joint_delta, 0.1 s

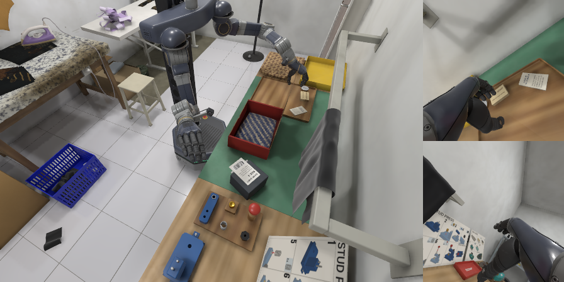R joints 37 37 13 98 14 -39 -18, 519 -618 288, 66 -56 -50, 39 -32 87, 96, tips 15 -12 123, 21 106 124, 4 106 125, -13 107 122, -28 104 102. L joints 43 77 -82 91 41 -78 63, 599 212 104, 7 1 -100, -96 -26 -7, 52, tips 15 -13 124, 21 -81 125, 4 -81 125, -13 -81 122, -28 -84 109. Torso joints 467. Base. Camera 756 -882 817, -36 51 -78, 83 56 -2

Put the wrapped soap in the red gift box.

R500502500500500498500500t500500500i500500500r500500500 L467506509376531546442507t500504500i500496500m500496500r501496500l500498500 T499 B500500500
